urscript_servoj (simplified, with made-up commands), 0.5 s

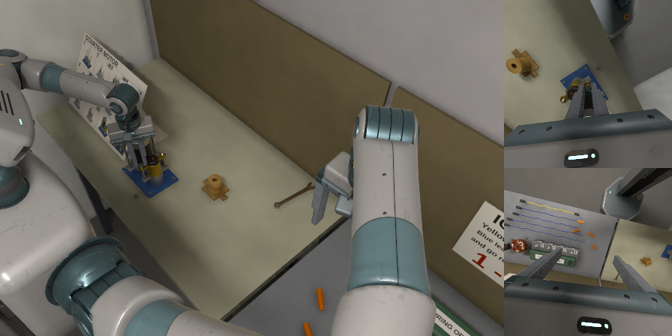R joints -7 122 26 114 -54 91 -146, 424 -428 537, 0 0 -100, 0 100 0, 128. L joints 61 63 -80 128 70 -86 127, 441 316 138, 0 0 -100, -88 47 0, 17. Torso joints 881. Base. Camera 11 -585 1202, 47 45 -76, 69 -72 1
right: servoj([-0.1150, 2.1313, 0.4488, 1.9961, -0.9401, 1.5903, -2.5477])
right: rq_move(0)
left: servoj([1.0719, 1.0964, -1.3962, 2.2383, 1.2254, -1.5000, 2.2208])
left: rq_move(222)
set_torso([0.881])
set_base([0.000, 0.000, 0.0000])

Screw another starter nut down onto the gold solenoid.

left: servoj([1.0456, 1.0931, -1.3888, 2.2300, 1.2049, -1.4908, 2.4981])
set_base([0.000, 0.000, 0.0001])
